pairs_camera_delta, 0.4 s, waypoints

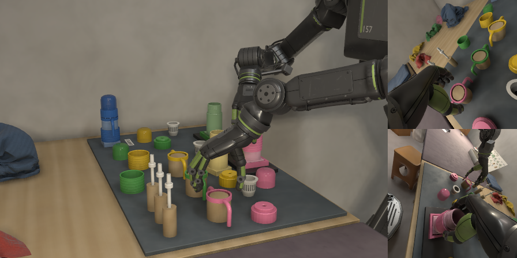R 160 16 1249, 0 96 27, -16 27 -95, 52, tips 14 13 124, 21 80 126, 4 80 125, -12 72 122, -27 75 109. L 54 116 964, 0 96 29, 99 4 -15, 68, tips 15 -6 125, 21 -89 125, 4 -88 125, -12 -89 122, -28 -91 108. Base. Camera 470, -1 -96 -28

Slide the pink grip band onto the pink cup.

R: position x=+0 y=+23 z=+7 rotation rx=-0.1 ry=+0.0 rz=+0.1 grip=-15 thumb thumb_x=+2 thumb_y=+22 thumb_z=-3 index index_x=-1 index_y=-15 index_z=-2 middle middle_x=+0 middle_y=-9 middle_z=-2 ring ring_x=+0 ring_y=+0 ring_z=+0 little little_x=+0 little_y=+0 little_z=+0 | L: position x=+0 y=+0 z=+0 grip=+1 thumb thumb_x=+0 thumb_y=+0 thumb_z=+0 index index_x=+0 index_y=+1 index_z=+0 middle middle_x=+0 middle_y=+0 middle_z=+0 ring ring_x=+0 ring_y=-1 ring_z=+0 little little_x=+0 little_y=+0 little_z=+0 | base forward=+0 left=+0 turn_left=+0.0
